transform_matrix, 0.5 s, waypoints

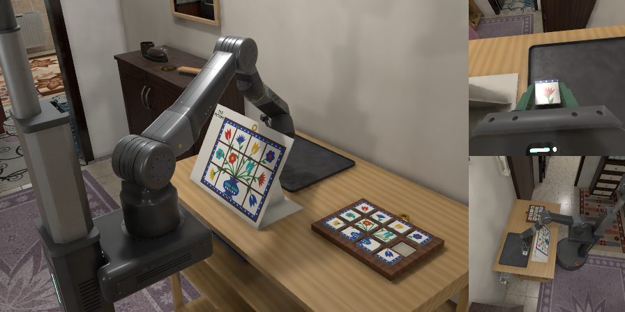R 652 300 47, 2 71 -70, 100 -2 1, 49. Base. Camera -317 -1002 854, 49 75 -45, 82 -57 -6
matrix: 0.005 1.000 0.020 0.652 0.702 -0.018 0.712 0.300 0.712 0.010 -0.702 0.047; gripper: 0.049
base: 0.000 0.000 0.000

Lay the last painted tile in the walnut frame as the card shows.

matrix: 0.291 0.865 0.409 0.746 0.597 -0.498 0.629 0.214 0.748 0.061 -0.661 0.085; gripper: 0.039
